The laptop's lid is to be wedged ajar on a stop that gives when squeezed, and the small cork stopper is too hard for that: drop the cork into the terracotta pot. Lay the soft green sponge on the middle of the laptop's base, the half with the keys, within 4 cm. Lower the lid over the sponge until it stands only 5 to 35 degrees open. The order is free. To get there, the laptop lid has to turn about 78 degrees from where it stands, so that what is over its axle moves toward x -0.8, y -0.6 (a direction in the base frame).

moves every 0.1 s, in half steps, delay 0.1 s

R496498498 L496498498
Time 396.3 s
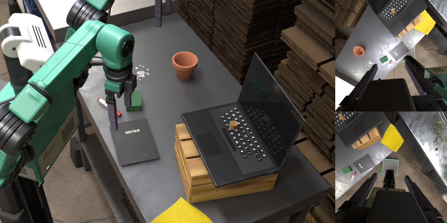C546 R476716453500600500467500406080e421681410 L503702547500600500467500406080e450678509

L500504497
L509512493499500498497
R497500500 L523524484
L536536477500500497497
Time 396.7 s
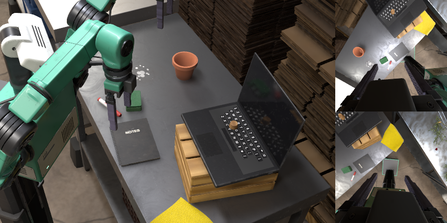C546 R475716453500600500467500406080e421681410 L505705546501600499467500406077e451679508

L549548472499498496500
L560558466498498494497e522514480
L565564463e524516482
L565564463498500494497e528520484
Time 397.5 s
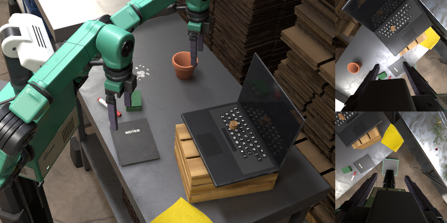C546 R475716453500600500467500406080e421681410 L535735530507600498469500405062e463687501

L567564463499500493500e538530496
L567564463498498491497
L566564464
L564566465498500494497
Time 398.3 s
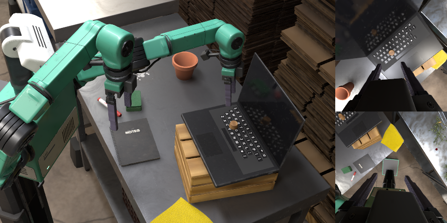C546 R476716453500600500467500406080e421681410 L562764516513599495470500405056e481705502

L520552487499500496500
L508536494
L500518497
L496506498
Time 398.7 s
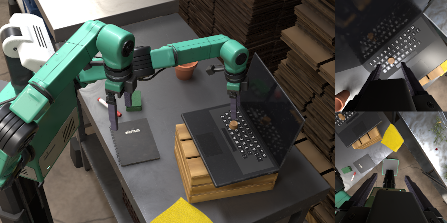C546 R476716453500600500467500406080e420681410 L565773515515599495470500405056e483709502

hold
L496496498
hold
hold
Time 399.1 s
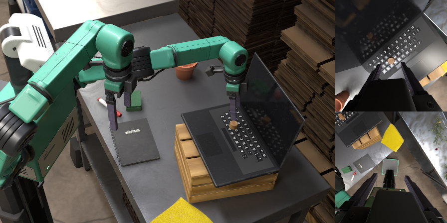C546 R475716453500600500467500406080e421681410 L565773515515599495470500405056e483709501

hold
L493496498
hold
L494496499
hold
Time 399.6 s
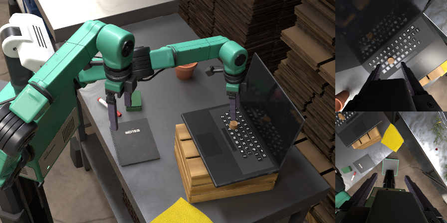C546 R475716453500600500467500406080e421681410 L565773514515599495470500405056e483709501

hold
L497512500
L497526500e504508502
L497540500502498499500e507512499
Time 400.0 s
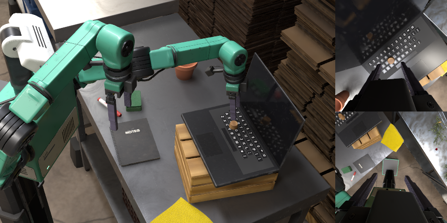C546 R475716453500600500467500406080e421681410 L565775514515599495470500405056e483710501

L498550501e507516499
L497546500e510520500
L497536500
L497528500
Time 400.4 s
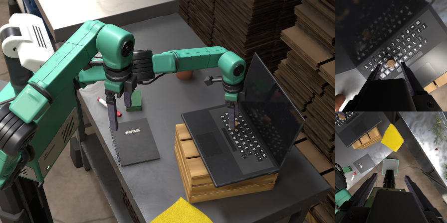C546 R476716453500600500467500406080e421681410 L565785515515599496471500404056e484713500

L497522500
L497512500
L496502498
hold
